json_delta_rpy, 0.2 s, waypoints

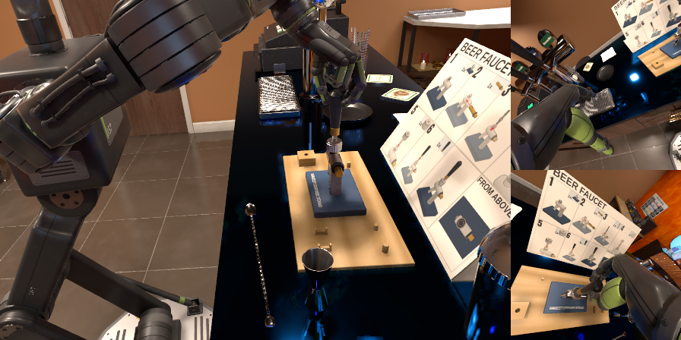R 544 -158 1168, 0 1 -100, 86 -51 0, 17, tips 13 32 124, 23 62 125, 6 65 125, -10 41 57, -21 41 51. L 321 262 1250, 0 0 -100, -100 0 0, 96, tips 15 12 123, 21 -106 124, 4 -106 125, -13 -107 122, -28 -104 102. Base. Camera 329 -750 1406, 8 85 -53, 99 -14 -8

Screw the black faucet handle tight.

{"right": {"position": {"x": 0.4, "y": -0.8, "z": 0.0}, "rotation": {"roll": -0.1, "pitch": 0.1, "yaw": -14.6}, "grip": 0.01, "thumb": {"thumb_x": 5.5, "thumb_y": 22.5, "thumb_z": -8.0}, "index": {"index_x": -1.0, "index_y": -9.5, "index_z": -3.5}, "middle": {"middle_x": 0.0, "middle_y": -13.0, "middle_z": -5.5}, "ring": {"ring_x": -1.0, "ring_y": 2.0, "ring_z": -0.9}, "little": {"little_x": 0.3, "little_y": 0.1, "little_z": -0.2}}, "left": {"position": {"x": 0.1, "y": 0.0, "z": 0.0}, "rotation": {"roll": -0.1, "pitch": 0.0, "yaw": 0.0}, "middle": {"middle_x": 0.0, "middle_y": 0.1, "middle_z": 0.0}}, "base": {"forward": -0.2, "left": 0.0, "turn_left": 0.0}}
